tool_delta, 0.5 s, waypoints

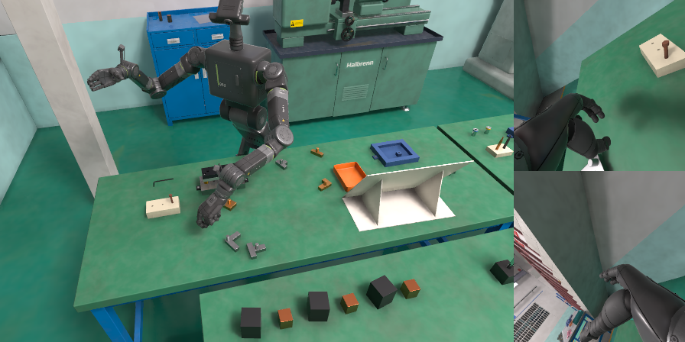R -628 604 1294, 39 -14 -91, -92 -11 -38, 96, tips 15 -12 123, 21 106 124, 4 106 125, -13 107 122, -28 104 102. L -200 999 872, 0 100 1, 85 -1 52, 35, tips 15 -22 124, 24 -72 125, 6 -72 125, -10 -40 66, -21 -39 60. Base. Camera 1081, -1 65 76, 100 2 0

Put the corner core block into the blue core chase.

R500499500 L439531499501500464500t500500500i500500500m500501500r499500500l501500499 B500500500
